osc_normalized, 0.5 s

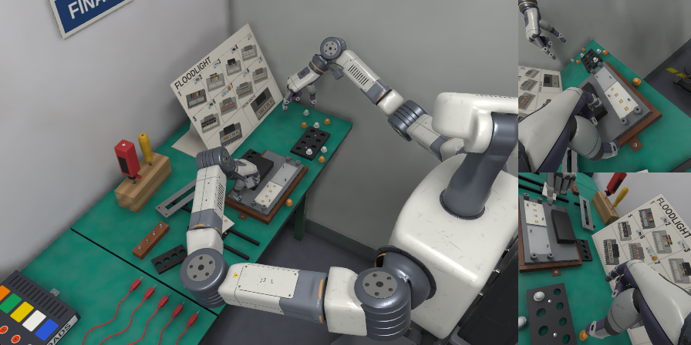R 668 -337 143, 0 0 -100, 58 82 0, 55, tips 15 -1 125, 15 94 125, 6 44 74, -10 40 66, -21 39 59. L 582 21 82, 0 0 -100, -6 100 0, 42, tips 16 -14 124, 15 -100 126, 6 -44 74, -10 -40 66, -21 -39 60. Base. Camera -15 653 1068, 45 -52 -72, -75 -66 0

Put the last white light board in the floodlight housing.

[0.000, 0.000, 0.000, 0.000, 0.000, 0.000, -0.14, 0.000, 0.000, 0.000, 0.000, 0.000, 0.000, 0.000, 0.000, 0.000, 0.000, 0.000, 0.000, 0.000, 0.000, 0.000, 0.000, 0.000, 0.000, 0.000, 0.000, 0.000, 0.28, 0.000, -0.004, 0.000, -0.001, 0.036, -0.006, -0.006, 0.000, 0.006, 0.001, 0.000, 0.005, -0.001, 0.000, 0.007, 0.000, 0.000, 0.000]
